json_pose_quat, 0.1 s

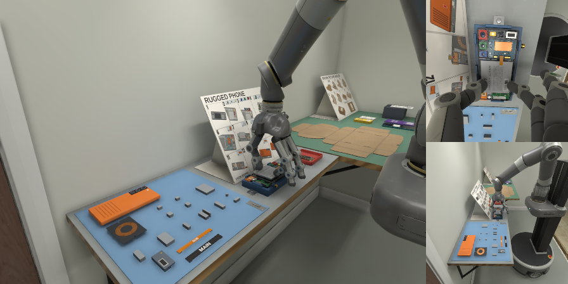R 449 30 861, 0 0 -100, -100 6 0, 40, tips 0 -32 176, 30 96 176, 0 31 178, -30 94 176. Base. Camera 131 664 1183, 61 -72 -33, -76 -65 -1
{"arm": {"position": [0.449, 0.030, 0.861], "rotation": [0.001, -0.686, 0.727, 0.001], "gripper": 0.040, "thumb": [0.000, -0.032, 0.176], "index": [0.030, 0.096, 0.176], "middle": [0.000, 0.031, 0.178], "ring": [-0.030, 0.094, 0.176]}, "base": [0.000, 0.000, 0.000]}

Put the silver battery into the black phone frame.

{"arm": {"position": [0.449, 0.030, 0.858], "gripper": 0.025, "thumb": [0.000, -0.024, 0.174], "middle": [0.000, 0.020, 0.175], "ring": [-0.030, 0.095, 0.176]}}
